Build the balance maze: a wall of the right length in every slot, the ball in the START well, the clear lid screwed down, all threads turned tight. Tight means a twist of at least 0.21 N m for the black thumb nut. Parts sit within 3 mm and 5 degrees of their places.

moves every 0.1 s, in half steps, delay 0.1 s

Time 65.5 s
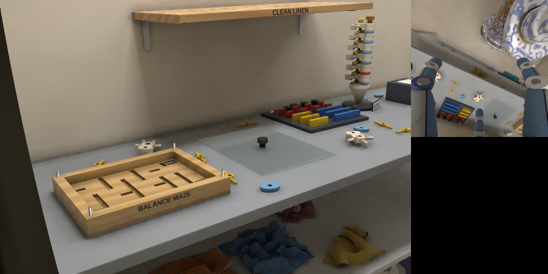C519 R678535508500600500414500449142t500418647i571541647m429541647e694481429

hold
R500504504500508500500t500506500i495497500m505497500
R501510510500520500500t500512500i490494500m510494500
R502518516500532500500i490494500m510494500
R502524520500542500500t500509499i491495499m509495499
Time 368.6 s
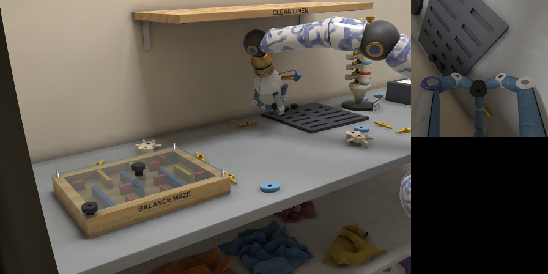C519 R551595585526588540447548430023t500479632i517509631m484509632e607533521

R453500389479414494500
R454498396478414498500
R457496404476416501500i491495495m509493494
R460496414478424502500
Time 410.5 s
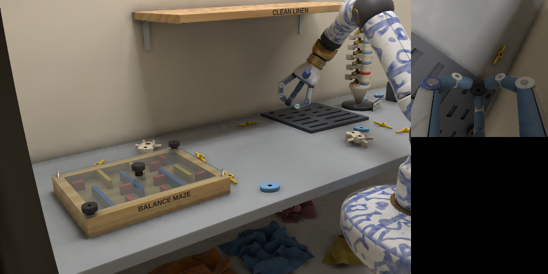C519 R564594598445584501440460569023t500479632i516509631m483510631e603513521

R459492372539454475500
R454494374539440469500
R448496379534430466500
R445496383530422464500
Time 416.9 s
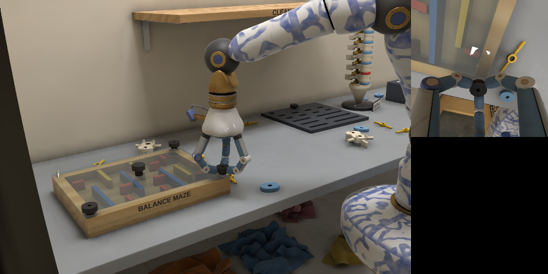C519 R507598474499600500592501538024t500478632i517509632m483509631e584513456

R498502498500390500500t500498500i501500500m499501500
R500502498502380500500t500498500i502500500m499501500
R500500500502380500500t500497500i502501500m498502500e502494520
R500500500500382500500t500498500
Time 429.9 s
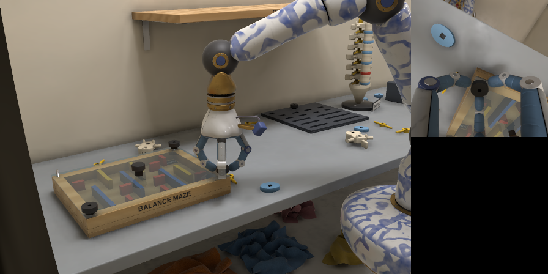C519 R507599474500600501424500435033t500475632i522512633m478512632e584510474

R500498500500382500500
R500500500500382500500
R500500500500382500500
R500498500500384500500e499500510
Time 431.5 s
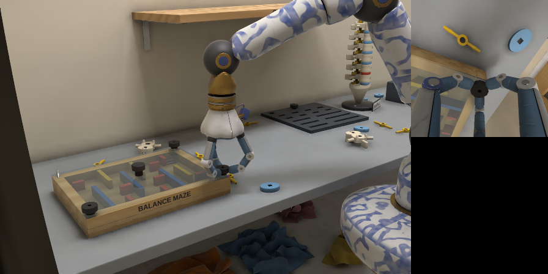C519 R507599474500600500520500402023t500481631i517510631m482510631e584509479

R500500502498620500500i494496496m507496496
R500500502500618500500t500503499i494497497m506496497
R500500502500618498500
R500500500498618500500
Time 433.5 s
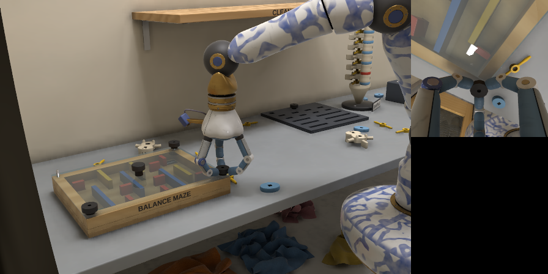C519 R507599474499600500592501539024t500480631i517510631m482510631e584513456

R498500500500468500500t500499500i500499500m500499500
R498500502500404500500i501500500m499500500
R500500500500384500500t500498500i502500500m499501500e500492520
R500500500502382500500t500498500i502501500m499502500
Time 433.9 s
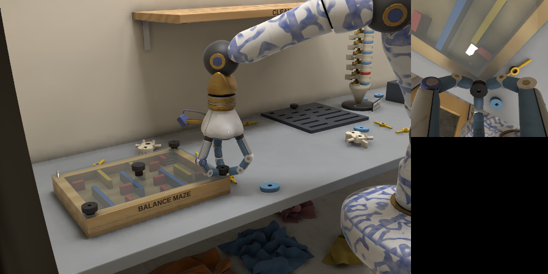C519 R507599474500600500561501580027t500478631i518511631m480510632e583512460

R500500500502382500500t500498500i502501500
R500500502500382500500
R500500500500382502500i501500500
R500498500500382502500t500499500i501500500m499501500
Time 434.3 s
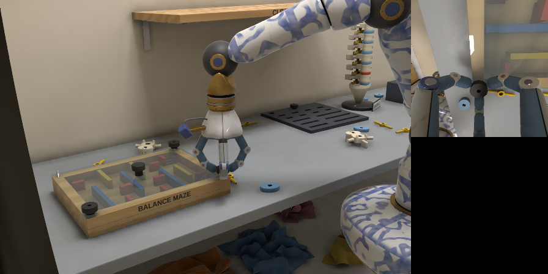C519 R507600474499600500475499597030t500476631i520512631m480511632e584511465

R502498500500382500500t500499501i501501501
R500500500500384500500i502501501m499501501
R500500500500384500500t500499501e500500514
R500500500500382500500
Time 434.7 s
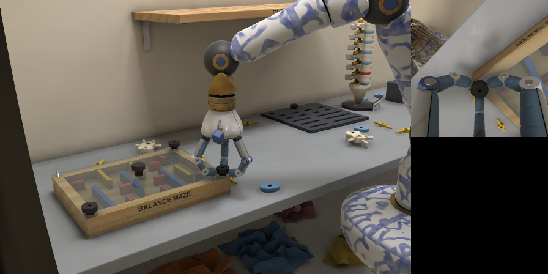C519 R507600474499600500409499541033t500475632i521512632m479512632e584510470

R500498500500382500500
R500498502500382500500
R500500500500384500500
R500500500500384500500
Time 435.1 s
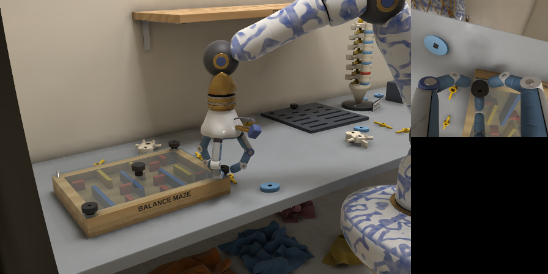C519 R507600474500600500411500454034t500475633i522512632m479512633e584510474

R500500500500382502500
R500500500500382502500e501498510
R500498500502382502500
R500498498502382500500
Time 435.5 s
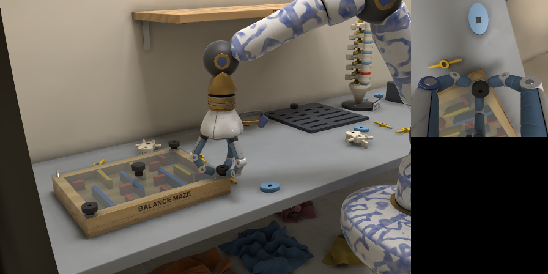C519 R507600474499600500481500402034t500475633i522512632m479512633e584509477

R502500502500384500500
R502500500500384500500t500505500i496498500m504498500
R500498500500382502500t500505498i495497497m505497497
R500500500500410502500t500502500i499499500m502499500
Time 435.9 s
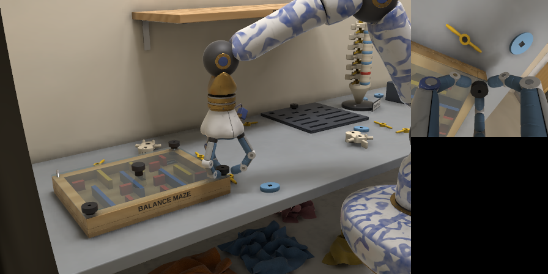C519 R507599474500600500565500424028t500478632i519511632m481511632e583509481

R500500500500458500500t500501499i498499499m503498499
Rt500506497i492495495m509495495
Rt500511494i485491490m516491490
Rm514492490
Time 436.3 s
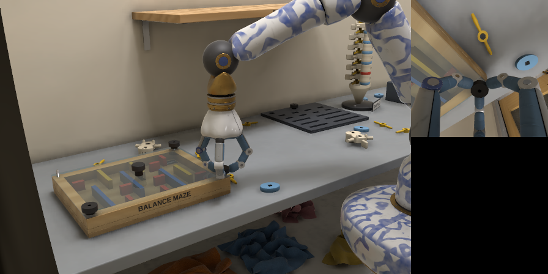C519 R507600474500600500578500438023t500481631i517510631m483510631e583510482

Rt500508496i487493493m512493492
R500498502500508500500t500506497i490495495m510494494
R500498502500550500500t500505497i491496495m509495494
R500498500500594500500t500504497i492496495m507496495e502498480
R500498500500614500500t500503498i493497496m506496496
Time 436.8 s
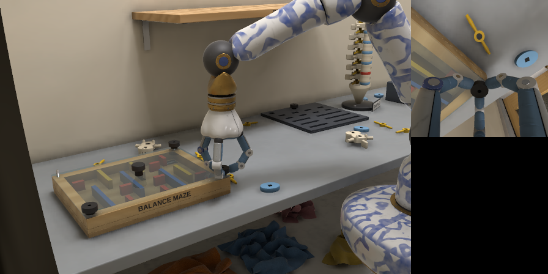C519 R507600474500600500559500419023t500481631i517510631m483510631e584509480

R500498500500618498500i494498497
R500498502500618498500t500503499m505497497
R500500502500618500500i495498497
R500500502500618500500t500502499
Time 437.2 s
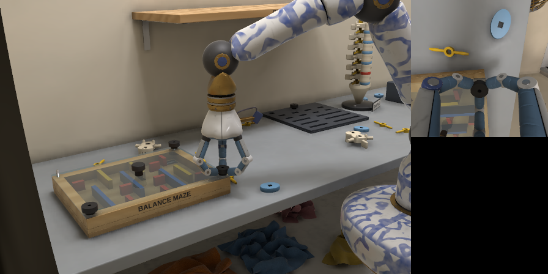C519 R507599474500600500474500403024t500480631i518510631m483510631e584509477

R500500502500618500500e502502478
R500500500500618500500m504496497
R500500500498616500500i493498497
R500500502498616500500t500503498i493497496m505496496
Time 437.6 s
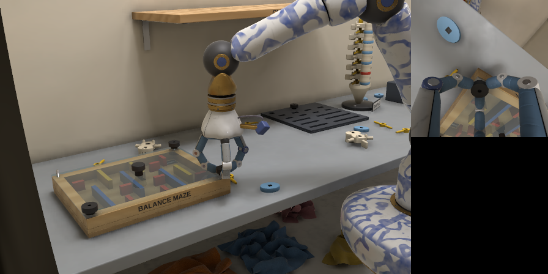C519 R507600474500600500408500460024t500480631i518510631m483510631e584510473

R502500502500618498500t500504498i492497496
R500500502500618498500m506496496
R500500500500618500500e501502476
R502500502500618500500i492497496
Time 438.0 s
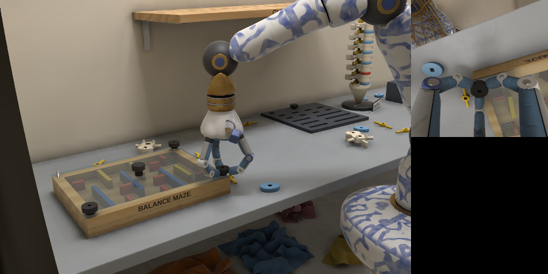C519 R507600474500600500418500557024t500480631i518510631m483510631e584510469

R502500502500618500500
R500500500500618500500
R500500500500616500500
R502500500500616500500e501506474
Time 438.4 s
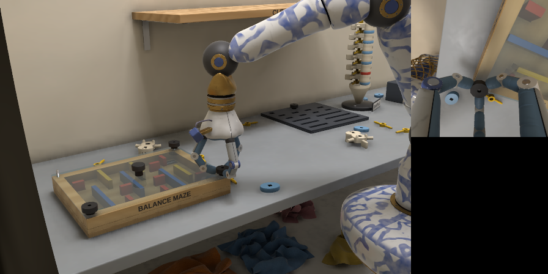C519 R507600474500600500482500598024t500480631i518510631m483510631e584511464

R502500500500618500500
R500500500500618500500
R500500500500618500500
R500500500500618500500e497510470
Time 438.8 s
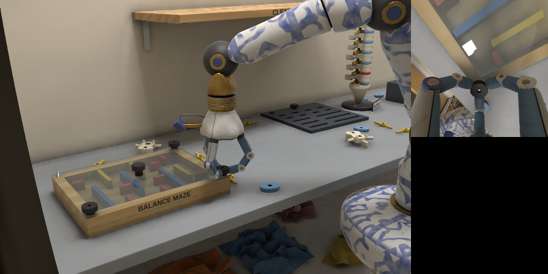C519 R507600474500600500566500575024t500480631i517510631m483510631e583513459

R500500500500602500500t500503498i495498497m504497498
R500500500500520500500t500501499i498499499m502499499
R500500500500434500500t500499500i501500500m499500500
R500500500500398500500t500499500i501500500m499501500
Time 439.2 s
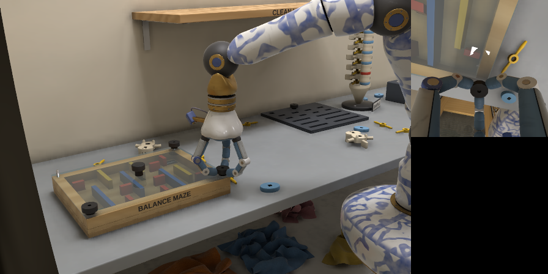C519 R507600474500600500589500545025t500479631i517510631m482509631e583513457

R500500500500390500500t500498500i502501500m499501500
R500500500500390500500t500498500i502501500m499502500
R500498502500392502500t500498500e502494518
R500498502500390502500m499501499
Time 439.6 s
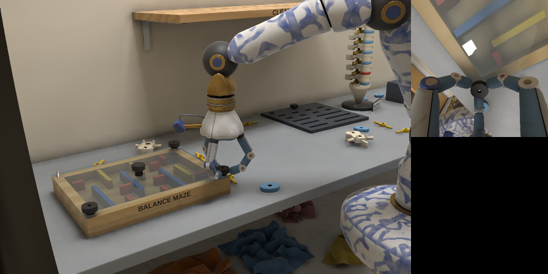C519 R507600474500600500528500596029t500477631i520511631m480511632e584511463

R502498500500390500500m499501500
R500500500500392500500t500499501i501501501m499501501
R500500500500392500500m499501501
R500498500500390500500t500499501i501501501m499501501
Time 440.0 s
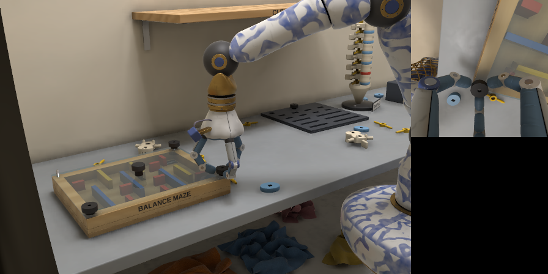C519 R507600474500600500447500585032t500476632i520512632m479512632e584510467

R500498500500390500500
R500500500500392500500i501500500
R500500500500392500500e499498512
R500500500500390500500
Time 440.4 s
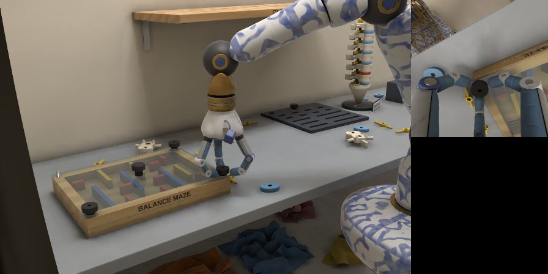C519 R507600474500600500402500518033t500475633i521512632m479512632e584510471

R500500500500390500500
R500500502500392500500
R500498500500392500500
R500498500500390502500
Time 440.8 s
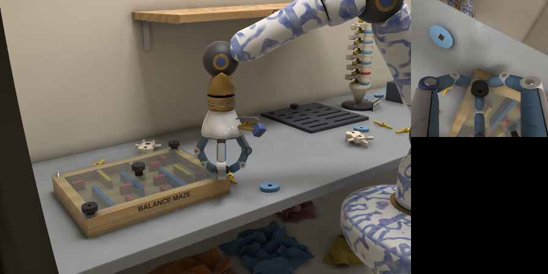C519 R507600474500600500421500439034t500475633i522512632m479512632e583509475

R502500500500390502500e501500510
R502500500500392500500
R500498500500392500500
R500498500500390500500
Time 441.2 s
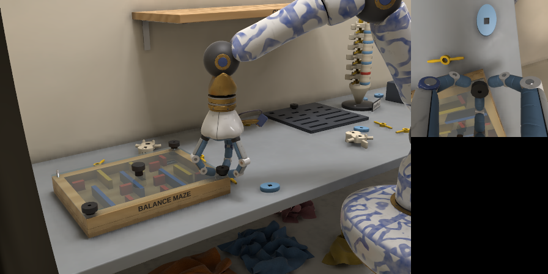C519 R507600474500600500493500400034t500475633i522512632m479513632e584509478

R500500500500390500500t500503500i498499500m502499500
R500500500500392502500t500505500i496498500m504498500
R500500502500400502500t500505500
R500500500500438500500t500504500i496498500m504497500
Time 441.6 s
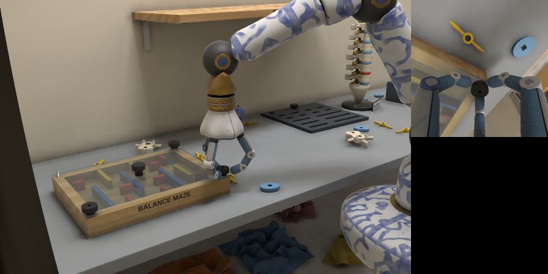C519 R507600474500600500568500427028t500478633i520511632m481511632e583510482

R500500500500478500500t500498500i496498500m499500500
Rt500499500i499500500m501500500
R502500500t500505496i492495495m509496495
Rt500512493i486492489m516492489
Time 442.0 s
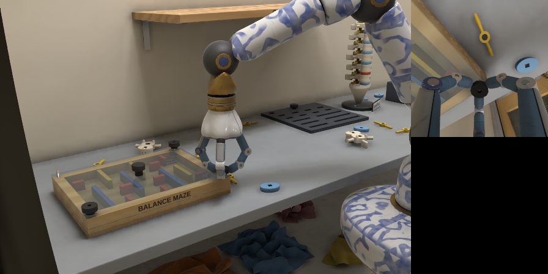C519 R507600474500600500581500441026t500479633i517510632m481510633e583510483

Rt500510494i488493491m514493491
Ri488493492
R500500500t500509495i487493491m514493491
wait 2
R500498500500550500500
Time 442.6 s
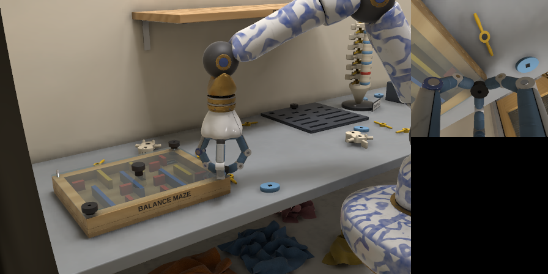C519 R507600474500600500581500441023t500480632i516509631m483509631e583510483

R500496500500600500500e502498478
R500496500500616500500t500510494i486493490m515492490
R500496500500618498500t500511493i484492489m516491489
R500496500500618498500t500513492i482491487m518490487
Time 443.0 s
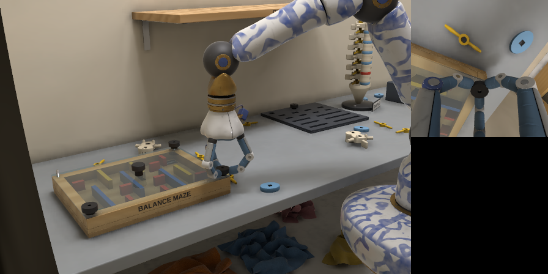C519 R507600474500600500523500403023t500480632i517509631m483510631e583510479

R500498500500618500500i481491486m519489486
R500496500500618500500m518489486
R500496500500616500500
R500496500500616500500e501502476
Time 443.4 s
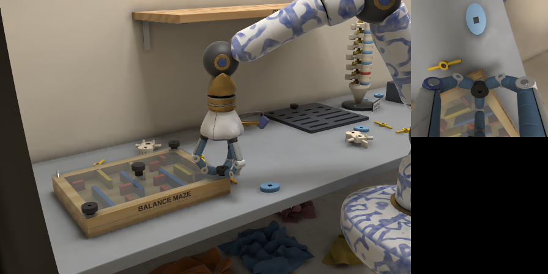C519 R507600474500600500438500422022t500481632i517508631m484509631e584509475

R500496500500618500500
R500496500500618500500
R500496500500618500500t500510494i483498490m512489490
R500496500500618500500t500508495i483501492m509487492
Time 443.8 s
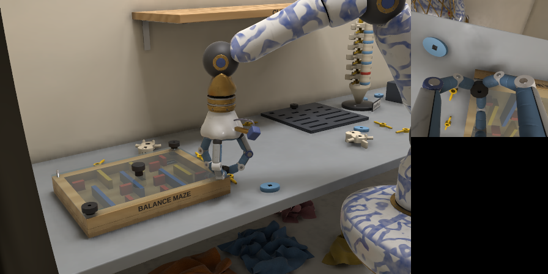C519 R507600474500600501400500499021t500481631i518503631m487513631e584510471

R500496500498618500500t500510494i480502490m509484490
R500498502500620500500t500511493i478502488m511482488
R500500502500464500500t500512492i477503487m511480486
Ri477505487m510478486
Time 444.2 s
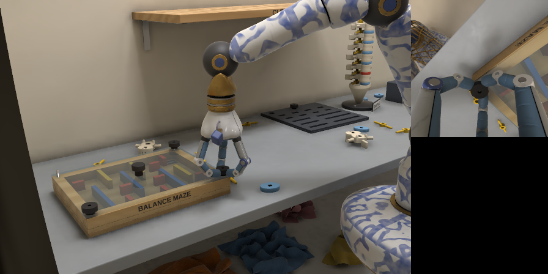C519 R507600473500600500414500551021t500482631i517503631m486514632e584510469

R502498502500468500500
Ri481500488
hold
Ri481500487m517482484
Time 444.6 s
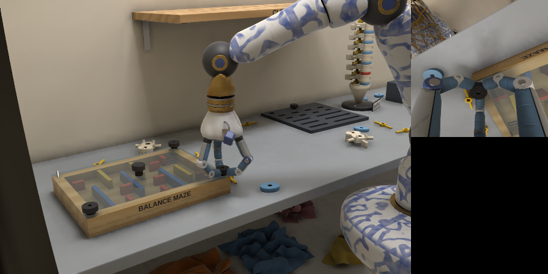C519 R507600473500600501407500538021t500482631i514506631m482512632e584510470

hold
hold
hold
Ri480501488m517481484
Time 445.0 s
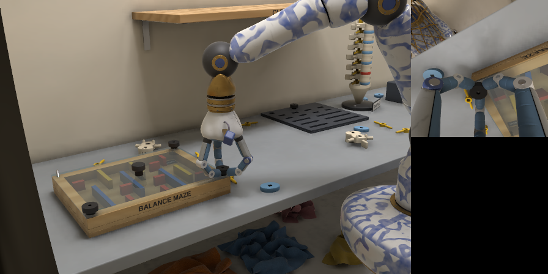C519 R507600473500600501407500538021t500482631i514506631m482512632e584510470

hold
Rt500507496i488498493m512488491
R502498504t500501499i498500499m503498499
R502496504t500499500i501500500m500500501
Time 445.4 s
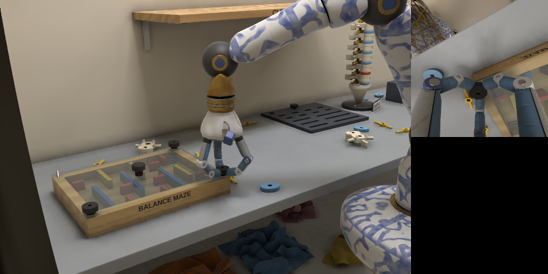C519 R507600473500600501407500538021t500481631i515506631m482512632e584510470

Rt500499500i501501500m499500500
Rt500498499i500502499m498500499
R502498502t500498499i501502499m498500499
R502490502t500492500i507507499m493503499
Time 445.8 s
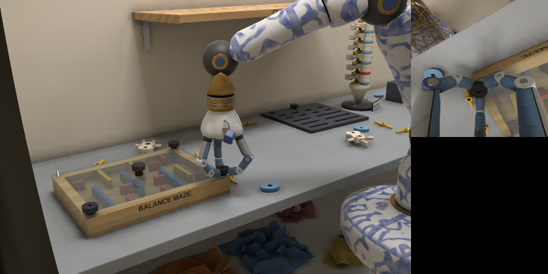C519 R507599474500600501408500538026t500479631i518506632m480513632e584510470

R502472504i508509500m494503500
R508460515t500494501i508509500m496501500
R519456544502504502500t500498501i504504501m499500501
R530464573502506502500i501500501
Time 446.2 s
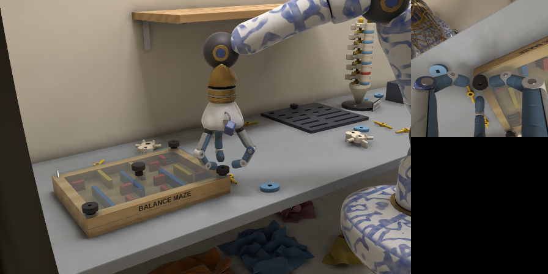C519 R509592478499600501408499539043t500471632i526516632m475515632e588508472

R543478596504506502500i499499501
R547490611506508503500
R549498615506508503500
R551502617506508503500
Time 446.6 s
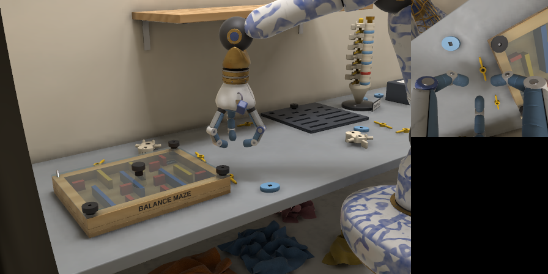C519 R517589498497600504410496544042t500471632i525515633m475515633e596504479

R551504617509508505500
R551504617511508505500
R549506617511510505500
R549506615511510507500
